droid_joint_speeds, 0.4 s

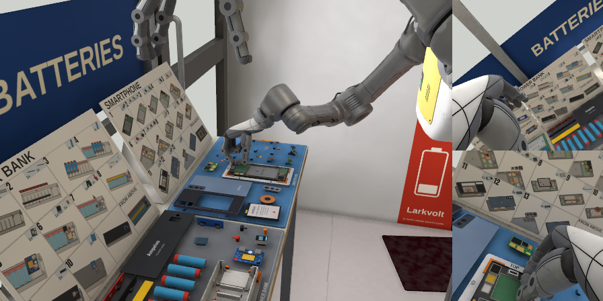R joints 27 28 -52 114 4 -82 74, 589 -80 880, 6 17 -98, 99 -11 5, 0, tips 19 44 122, 20 56 123, 7 47 75, -11 44 66. L joints 16 94 27 117 94 -94 33, 482 506 1346, 0 0 -100, -100 0 0, 104, tips 9 10 133, 25 -112 135, 6 -113 135, -11 -113 131. Torso joints 794. Base. Camera 299 1016 1464, 25 -87 -43, -96 -27 -1

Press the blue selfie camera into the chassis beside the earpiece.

[0.01, 0.01, 0.01, 0.02, 0.03, -0.02, -0.02, 1.00, 0.000, -0.006, 0.001, 0.000, 0.008, 0.002, -0.001, 0.002, 0.002, 0.000, -0.001, 0.005, 0.00, 0.00, 0.00, 0.00, 0.00, 0.00, 0.00, 0.00, 0.000, 0.000, 0.000, 0.000, 0.000, 0.000, 0.000, 0.000, 0.000, 0.000, 0.000, 0.000, 0.000, 0.000, 0.000, 0.000]
